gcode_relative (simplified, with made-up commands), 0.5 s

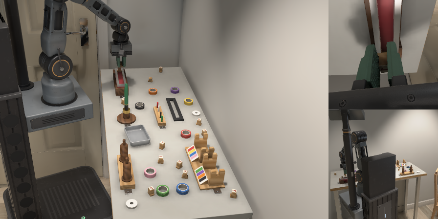R 373 39 956, 0 -1 -100, -98 18 0, 14. Base. Camera -271 -1518 1729, 43 74 -52, 88 -47 5

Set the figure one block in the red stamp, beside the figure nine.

G91 G1 X-1.6 Y10.2 Z-6.3 A0.2 B0.3 C-6.0 S0.0
